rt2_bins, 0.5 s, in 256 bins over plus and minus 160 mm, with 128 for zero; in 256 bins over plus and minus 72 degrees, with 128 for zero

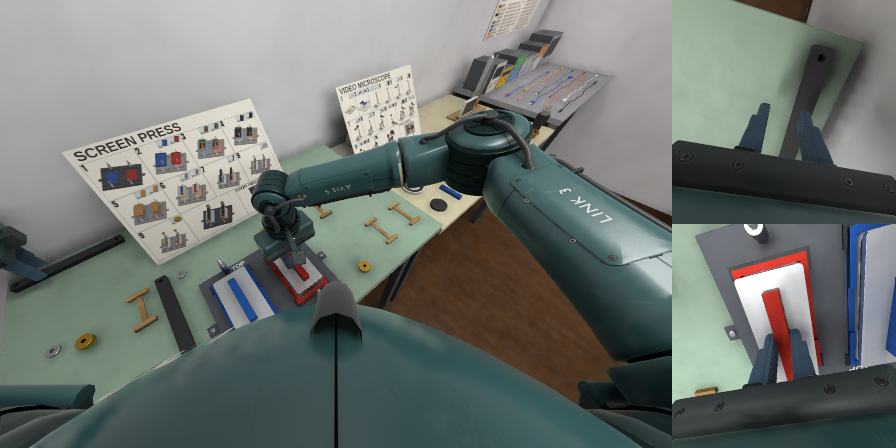R 379 102 64, 0 0 -100, -64 77 0, 16. L 364 706 50, 0 1 -100, 75 66 1, 34. Base. Head 0 50. Camera 106 0 523, 64 0 -77, 0 -100 0

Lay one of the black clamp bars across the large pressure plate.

0 127 128 120 128 128 128 232 156 120 118 138 117 127 177 128 128 128 128 128
